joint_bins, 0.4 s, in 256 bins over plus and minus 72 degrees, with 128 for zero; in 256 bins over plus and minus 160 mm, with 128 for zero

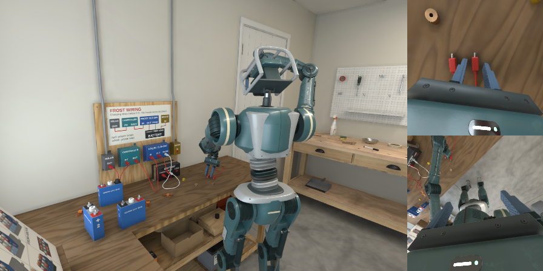R joints 159 21 -114 80 -30 108 -126, 337 -103 638, 0 0 -100, 0 -100 0, 110. L joints 56 -1 -63 34 42 -95 159, 518 126 17, -21 29 -93, 80 60 0, 36. Torso joints 492. Base. Camera -898 559 654, 94 -26 -22, -26 -97 3

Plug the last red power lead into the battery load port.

128 128 128 128 128 128 128 255 128 128 128 128 128 128 128 0 128 128 128 128
